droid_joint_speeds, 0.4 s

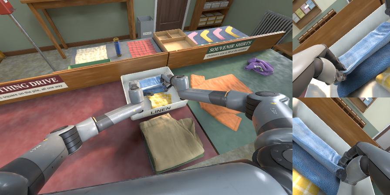R joints 46 55 -78 77 -6 -19 89, 694 -219 60, 30 4 -95, 92 25 30, 0, tips 17 42 121, 24 56 124, 6 55 124, -13 51 121. L joints 41 16 -67 70 -11 -60 89, 657 -20 51, 29 -1 -96, -95 -8 -29, 0, tips 15 -39 124, 24 -51 125, 6 -52 126, -13 -48 121. Torso joints 728. Base. Head -8 53. Camera 124 -11 674, 60 -8 -80, -14 -99 0

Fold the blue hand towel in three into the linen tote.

[0.03, 0.04, -0.10, 0.06, 0.11, -0.03, -0.04, 1.00, 0.000, 0.000, 0.000, 0.000, 0.000, 0.000, 0.000, 0.000, 0.000, 0.000, 0.000, 0.000, -0.04, -0.01, 0.00, 0.03, 0.05, -0.03, -0.03, 1.00, 0.000, 0.000, 0.000, 0.000, 0.000, 0.000, 0.000, 0.000, 0.000, 0.000, 0.000, 0.000, 0.000, 0.000, 0.000, 0.000, 0.00, 0.00]
